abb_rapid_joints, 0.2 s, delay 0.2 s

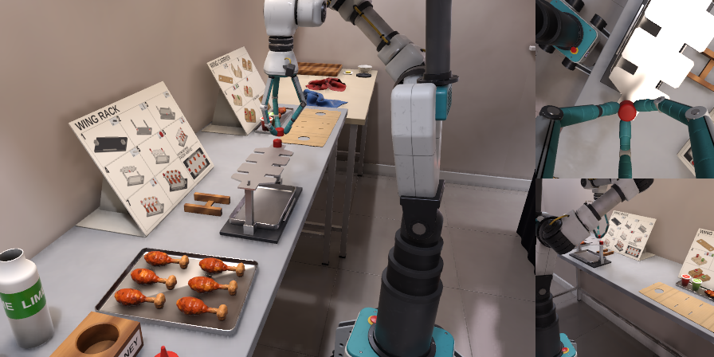R joints 137 19 -91 123 128 -81 91, 381 61 1035, 0 -1 -100, 99 17 0, 17, tips 0 -13 199, 16 10 199, -11 7 198. Torso joints 243. Base. Camera -52 1039 1399, 39 -81 -43, -90 -43 0
MoveAbsJ [137.0,19.1,-90.8,123.2,127.8,-81.4,91.0], vmax, fine, tool0;
g_MoveTo 17.3;
Set_thumb [0.0,-13.4,198.5];
Set_index [15.9,10.0,199.4];
Set_middle [-10.9,7.0,198.5];
Set_torso [243.0];
Set_base [0.0,0.0,0.0];

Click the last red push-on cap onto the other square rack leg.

MoveAbsJ [137.1,-3.5,-88.1,103.4,128.1,-81.1,94.7], vmax, fine, tool0;
g_MoveTo 2.6;
Set_thumb [1.0,1.6,193.5];
Set_index [-5.3,-5.2,190.4];
Set_middle [6.1,-1.0,191.4];
